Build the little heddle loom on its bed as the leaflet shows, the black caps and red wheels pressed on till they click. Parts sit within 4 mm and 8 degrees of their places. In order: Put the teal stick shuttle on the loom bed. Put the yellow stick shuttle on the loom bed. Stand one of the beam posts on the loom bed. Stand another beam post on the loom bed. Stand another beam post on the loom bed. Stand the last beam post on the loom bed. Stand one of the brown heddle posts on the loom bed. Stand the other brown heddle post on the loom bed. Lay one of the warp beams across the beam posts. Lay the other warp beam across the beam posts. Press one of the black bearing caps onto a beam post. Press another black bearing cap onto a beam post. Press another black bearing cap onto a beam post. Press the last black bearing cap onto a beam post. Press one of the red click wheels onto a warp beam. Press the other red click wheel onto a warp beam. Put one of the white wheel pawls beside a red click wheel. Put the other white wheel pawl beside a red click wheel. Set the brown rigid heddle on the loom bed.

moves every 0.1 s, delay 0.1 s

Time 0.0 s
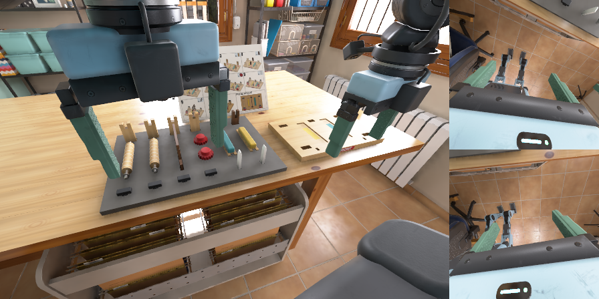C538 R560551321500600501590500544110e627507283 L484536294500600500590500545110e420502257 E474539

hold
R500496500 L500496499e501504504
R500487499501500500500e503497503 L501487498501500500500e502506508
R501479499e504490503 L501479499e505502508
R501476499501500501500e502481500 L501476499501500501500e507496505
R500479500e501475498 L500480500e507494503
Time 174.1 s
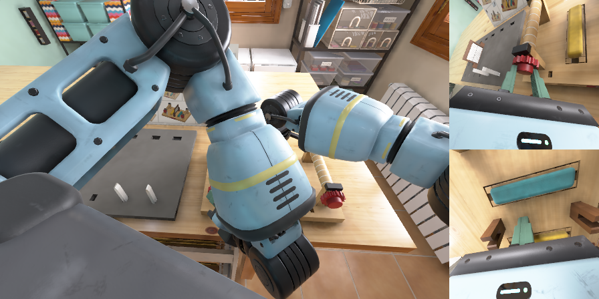C545 R531610341500600500494500400000e576543280 L494599311454550573570571496030e487515312 E524545

R500515500 L500500508
R500516500 L501501512
L501501515
L501501517
hold
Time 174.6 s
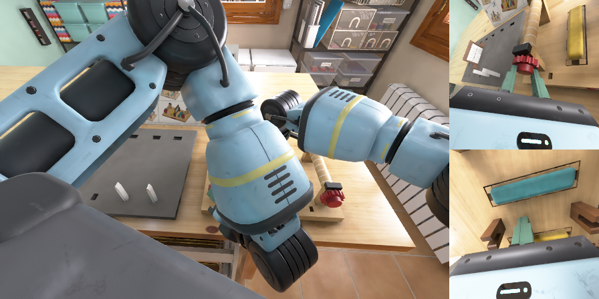C545 R531610342500600501494501400000e576543281 L494599314453550573570571496030e486515313 E524545

L501501507
L500501495
L500500490
L499499488500500500500
L499500492
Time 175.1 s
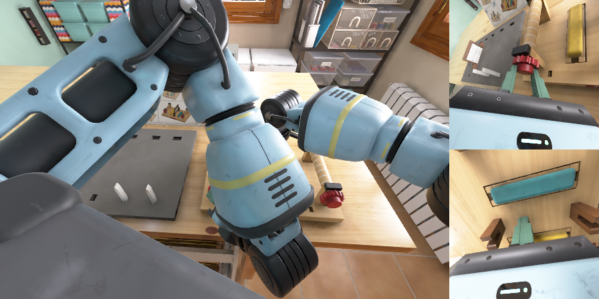C545 R531610342500600500494500400000e576543280 L494599311454550573570571496030e487515312 E524545

hold
hold
L500500498
R500514498 L500500499
R500503498 L500501503
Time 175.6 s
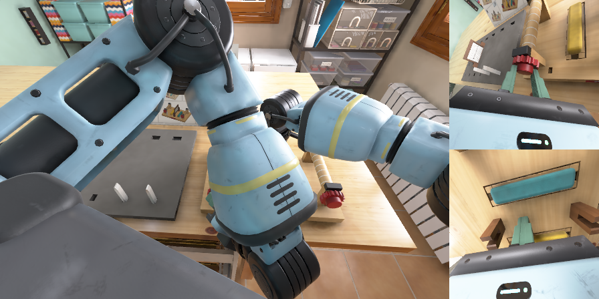C545 R531610342500600500494500400000e576543280 L494599310454550574570571496030e488515311 E524545

R500488498 L500501506499499500518
R500464499 L500501505
R500445500 L501499500500500500500
R501446498 L505494491
R505456496499500500510 L509486485
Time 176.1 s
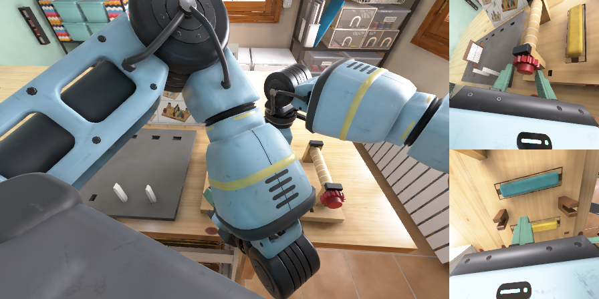C545 R531594341500600500495500400000e577535279 L494599310454550573570571496048e487515312 E524545

R516472490499498500508 L509473490499501500500e498478490
R528486482500495500512 L506463500498502500492
R539496473500493501500 L506463515493506501500e470458494
R545500469499492501511 L509472530488511501490
R549501467499492500500e550496469 L512487541484516501500
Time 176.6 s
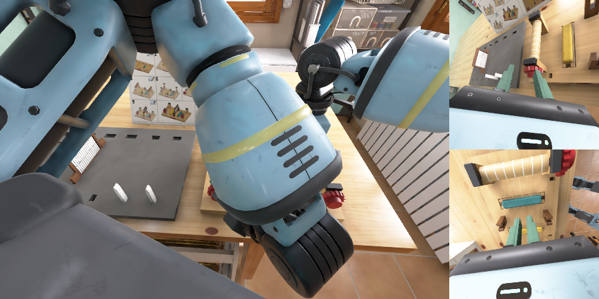C545 R545582331499600500502500400018e590527273 L499582312458555572569571486034e481501308 E524545

R549502467499492500508e547497466 L511502546481519501500
R549502466499492500500e545501463 L504508544479522501500
R549502466499492500507e541502461 L495510537477524501500
R550500466500491500500e538502458 L486509527477524501500
R549501466499491500507e534505457 L478509516479522502500
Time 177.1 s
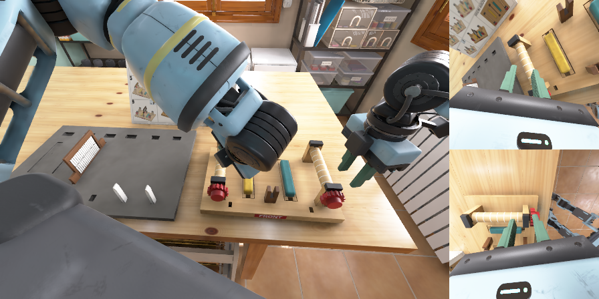C545 R571582313500600500517500402034e615526254 L500583333482580557554556437032e449500319 E524545

R550501465499492500500e531507455 L467509504480521502500
R549501466499492500507e527505453 L459508493480520501500
R549501466499492500500e523506453 L453507485480520501500e425529493
R549500466500491500507e520507452 L449506481482519501500e427534487
R549501466500491500500e516509453 L446506477484517502500
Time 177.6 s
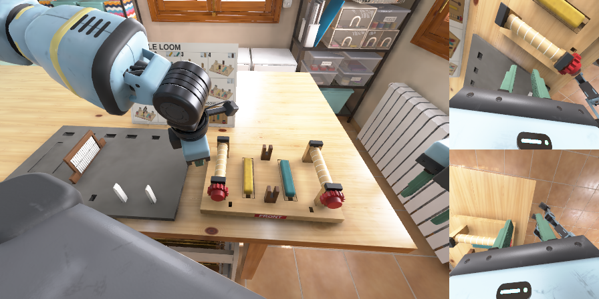C545 R598582295499600500533500405054e631529229 L480587331497596527522527406032e412509320 E524545

R548501467499492500505e512509455 L446505473485515502500e436537473
R541500472499493500500e508508462 L451504474486513502500e445538472
R534501477499495500500e505506470 L455506477487512502500e455534471
R519501487500497500500 L468512485491508502500e473523479
R507501496 L482517492495504501500
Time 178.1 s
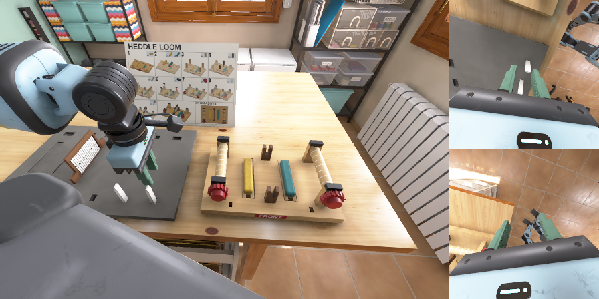C545 R620583280499600500544500410060e637533207 L454590318500600502497502400032e380528306 E524545

R501500501 L493514497498502501500
L498507499
L500502501
hold
hold
L500500500
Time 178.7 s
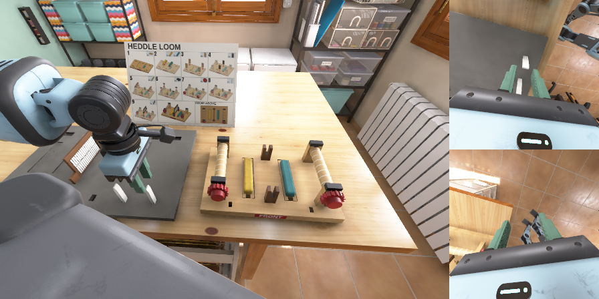C545 R620583280499600500545500411060e637534205 L451595317500600500494499400032e376533303 E524545

hold
hold
L500500499
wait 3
L500508499
L500517498
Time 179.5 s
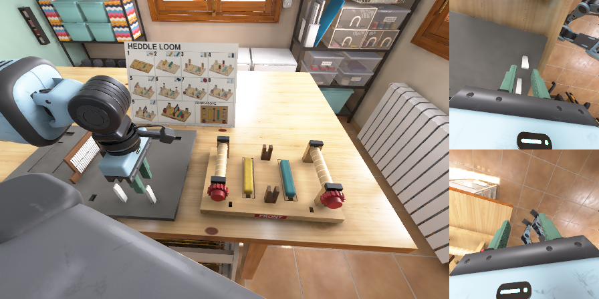C545 R620583280499600500545500411060e637534205 L451595316500600500494500400032e376533303 E524545

L499523498499500500500
L499522499499500500469
L500515499
hold
hold
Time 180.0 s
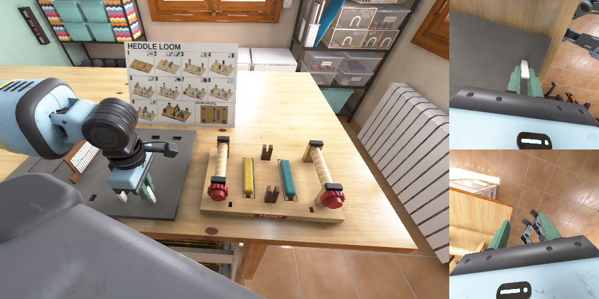C545 R620583280499600500545500411060e637534205 L451604315499600499494498400014e377535304 E524545

L500498500
L500485500
L501469500
L507453499
L516444498
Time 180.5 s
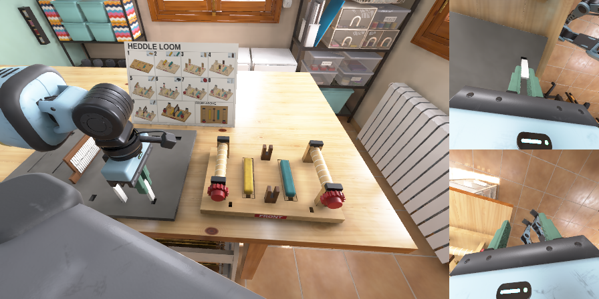C545 R620583280499600500545500411060e637534205 L452595315500600499494499400013e376534303 E524545

L533448497
L549460497
L561478496
L567492496e567467530
L568501496e570475525
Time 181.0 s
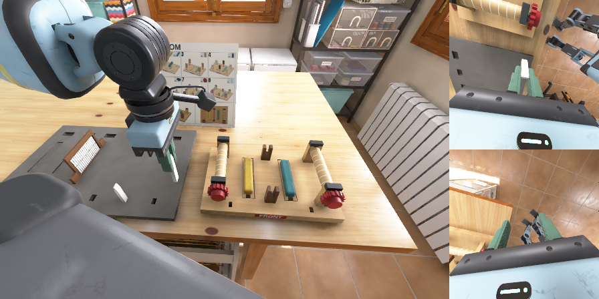C545 R620583280499600500545500411060e637534205 L475575314498600499494499400013e395517314 E524545

L568504496e571482519
L568505495e572489514
L569505496e570494509
L570504496e568498504
L569506496e567502499
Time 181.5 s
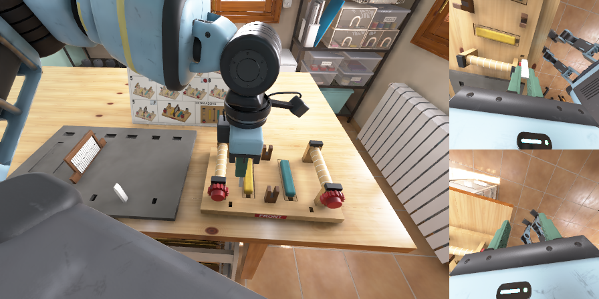C545 R620583280499600500545500411060e637534205 L511577313498600499494499400013e433508324 E524545

L568506497e565505494
L568507497
L562519497
L553531498
L533541500e533525494
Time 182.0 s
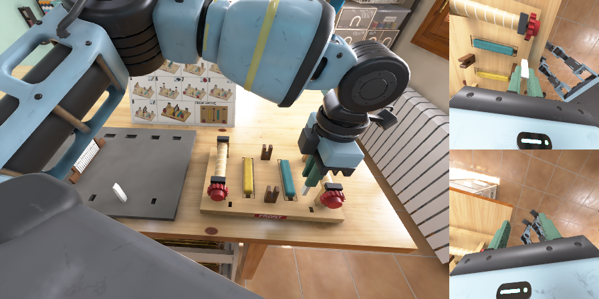C545 R620582280499600500545500411060e637534205 L546582310498600498494498400013e469512321 E524545

L515542501e517520498
L504528502
L500512502
hold
hold
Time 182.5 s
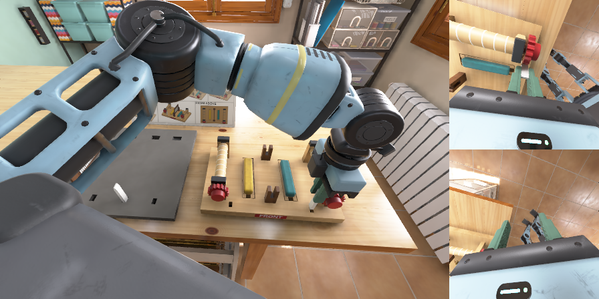C545 R620583280499600500545500411060e637534205 L552597310499600499494499400013e479522319 E524545

hold
L503503500
L505506500501501501500
L504507500
L502507500
L500513500
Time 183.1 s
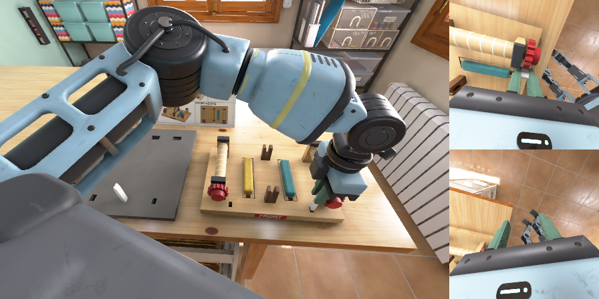C545 R620583280499600500545500411060e637534205 L554599310498600500493500400013e481523319 E524545

L500518500
L500518501
L499518501
L499518501
hold
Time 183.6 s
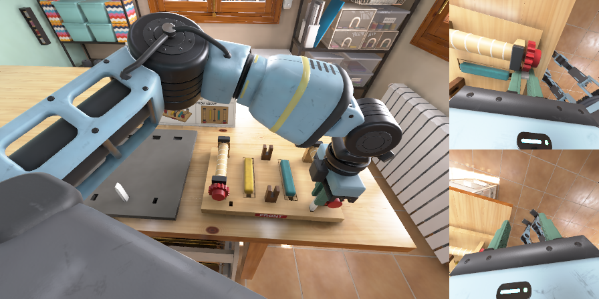C545 R620583280499600500545500411060e638534206 L555600311500600501494501400013e482525319 E524545

hold
hold
L498508501
L497501501
L497497500
L497495499
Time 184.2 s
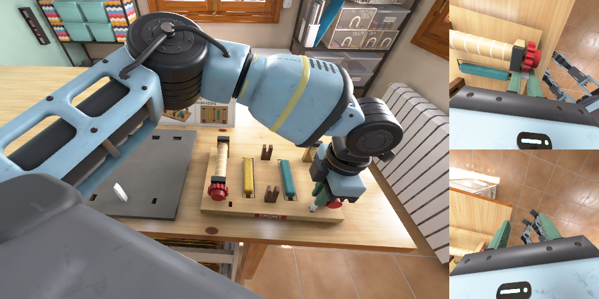C545 R620583280499600500545500411060e637534205 L554600310499600500493500400013e481524319 E524545

hold
hold
L500500500
hold
hold
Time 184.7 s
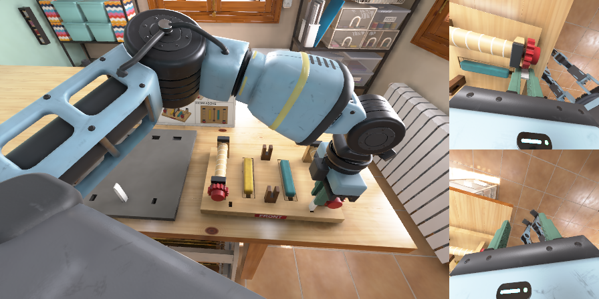C545 R620583280499600500545500411060e637534205 L554599310498600500493500400013e481524319 E524545

hold
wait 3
L501499500499500500500
L502498500
L502501500
L501505500e502500499
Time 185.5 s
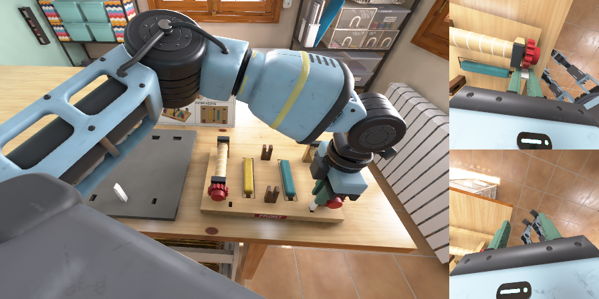C545 R620583280499600500545500411060e637534205 L554598310498600499494499400013e481524319 E524545

L500513500e503505500
L500518499e502509501
L500515500e502506500
hold
hold
